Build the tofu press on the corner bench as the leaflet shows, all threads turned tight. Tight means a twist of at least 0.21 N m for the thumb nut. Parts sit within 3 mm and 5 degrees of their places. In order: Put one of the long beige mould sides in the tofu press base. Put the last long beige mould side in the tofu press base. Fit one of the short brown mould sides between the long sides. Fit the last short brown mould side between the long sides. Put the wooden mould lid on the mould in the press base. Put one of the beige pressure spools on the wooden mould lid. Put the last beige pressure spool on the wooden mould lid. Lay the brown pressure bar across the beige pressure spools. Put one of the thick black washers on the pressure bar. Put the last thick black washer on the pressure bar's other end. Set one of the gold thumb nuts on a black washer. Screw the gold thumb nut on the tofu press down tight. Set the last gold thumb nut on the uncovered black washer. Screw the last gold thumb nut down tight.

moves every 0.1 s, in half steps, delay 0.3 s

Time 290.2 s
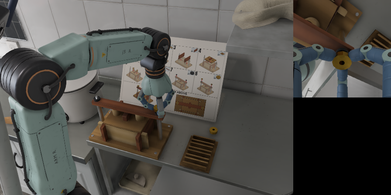C539 R495655421500600500588500453024t500480632i517510632m483510632e435573360

R498500501500612502500
R498500501500612500500
R500500502498608500500
R500500502500588502500
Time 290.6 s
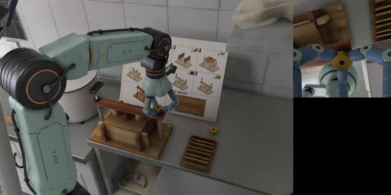C539 R495655421499600500526501403023t500480632i517510632m483510632e435573361

R500500500500562502500
R500500500500534500500
Ri494498497m505497497
Rt500503498i495498498m503498498
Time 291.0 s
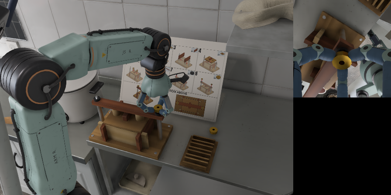C539 R495655421499600501456500410023t500480632i517510632m483510632e435573361

hold
Rt500502499i497499499m503498499
Rt500501499i499499499m501499499
Rt500499500i501500500m499500500
Rt500497500i503501500m498501500
Rt500496500i503502500m497502500
hold
Rt500499500m498501500
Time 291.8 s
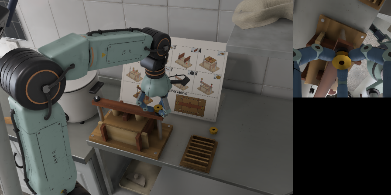C539 R495655421499600501448500415025t500479632i518510632m482511632e435573360

Ri501501500
R500500500500496500500m499500500
R500500500500478500500i501500500
R500500500500454500500m499500500
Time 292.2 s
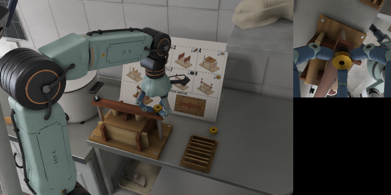C539 R495655421499600501448500415032t500475632i521512632m480513632e435573360

R500500500500424498500
R500500500500400498500
R500500500500392498500
R500500500500390498500
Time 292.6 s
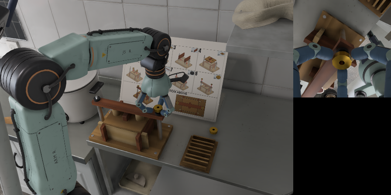C539 R495655421499600500470500405033t500476632i521512632m479513633e435573361

R500500500500388498500
R500500500500390500500
R500500500500390500500t500499501
R500500500500388498500
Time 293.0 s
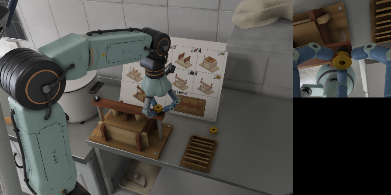C539 R495655421500600500549500413033t500476632i522512632m478513633e435573360

R500500500502388499500
R500500500500390498500
R500500500500390498500
R500500500500390500500
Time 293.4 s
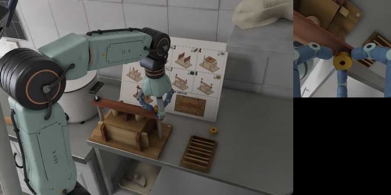C539 R495655421500600500597500477034t500475633i522512632m478513633e435573360

R500500500500390500500
R500500500500388498500
R500500500500390498500
R500500500500390498500
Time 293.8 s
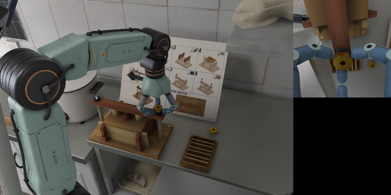C539 R495655421500600500583500556034t500475633i522512632m478513633e435573360

R500500500500390498500
R500500500500388498500
R500500500500390500500
R500500500500388500500
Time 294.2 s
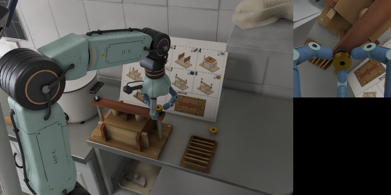C539 R495655421500600501516499599034t500475633i522512632m478513633e435573360

R500500500500390498500
R500500500500390498500
R500500500500390498500
R500500500500390498500
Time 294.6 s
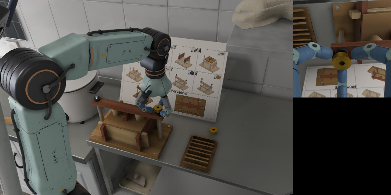C539 R495655421499600501438499578034t500475633i522512632m478513633e435573360

R500500500500388498500
R500500500500392498500
R500500500500412500500
R500500500500436500500
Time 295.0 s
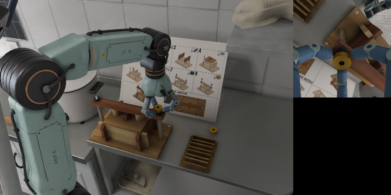C539 R495655421500600500400500507034t500475633i522512632m478513633e435573360

R500500500500466500500
hold
hold
Rt500505500i496498500m504497500
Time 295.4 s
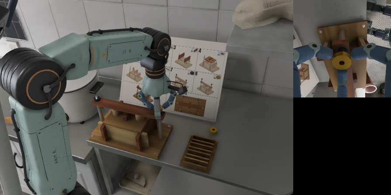C539 R495655421499600500413500451034t500475633i522512632m478513633e435573361

hold
Rt500505500i496498500m504497500
Rt500499499m502499500
Rt500501498i498499498m502499498
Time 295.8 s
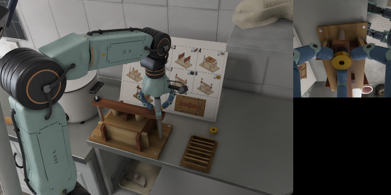C539 R495655421499600500414499449030t500477633i520512633m480512633e435573361

Rt500503497i495497496m505497496
R500500500500504500500
R500500500500522500500t500505498i494497497m505497497
R500498500500546500500t500503499i496498498m504498498
R500498500500576500500
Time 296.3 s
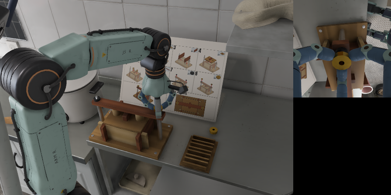C539 R495655421499600500414499450025t500478632i518510632m483510632e435573361

R500498500500600500500
R500498500500610502500t500503499i495498498m504497498
R500500500500610502500t500504498m505496497
R500500500500612502500i494497497m506496497
